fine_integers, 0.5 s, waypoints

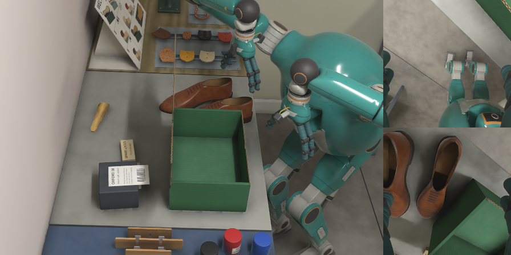R 350 -129 190, 0 0 -100, 0 100 0, 126, tips 0 -75 146, 12 74 147, -12 74 147. L 435 174 188, 0 0 -100, 0 -100 0, 126, tips 0 75 145, 12 -74 147, -12 -74 147. Base. Camera 1398 857 1231, -49 -56 -67, -78 62 5
35001,-12861,19001,-21,-31400,-11,12610,0,-7488,14559,1152,7361,14675,-1151,7362,14675,43529,17406,18812,31404,14,-1,12610,0,7514,14544,1152,-7404,14655,-1152,-7404,14655,0,0,0

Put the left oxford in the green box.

34935,-12796,19031,-13,-31421,-18,12610,0,-7487,14559,1152,7360,14675,-1151,7360,14675,43477,17466,18832,31410,18,1,12610,0,7514,14544,1151,-7404,14655,-1152,-7404,14655,1600,-1054,771
